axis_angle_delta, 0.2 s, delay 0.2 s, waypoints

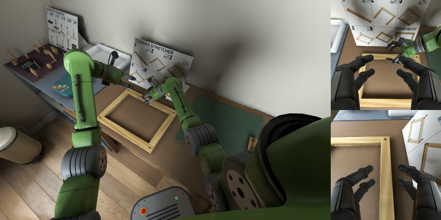R 697 -106 65, 54 46 -70, 65 -76 0, 54, tips 18 -35 147, 18 35 147, -18 34 146, -18 -34 146. L 649 -10 264, 41 -49 -77, -76 -64 0, 53, tips 18 35 146, 18 -35 146, -18 -34 146, -18 34 146. Base. Head -19 54. Camera 103 -24 727, 55 -19 -81, -32 -95 0

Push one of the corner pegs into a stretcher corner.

right position: 0.0 0.0 2.0; rotation: 0.05 0.41 -0.91 0.4; thumb: 0.0 0.0 0.0; index: 0.0 0.1 0.0; middle: 0.0 0.0 0.0
left position: 0.0 0.0 0.0; rotation: -0.61 -0.57 0.55 0.4; gripper: 5.3; thumb: 0.0 0.0 0.0; index: 0.0 0.0 0.0; middle: 0.0 0.0 0.0; ring: 0.0 0.0 0.0
base: 0.0 0.0 0.0
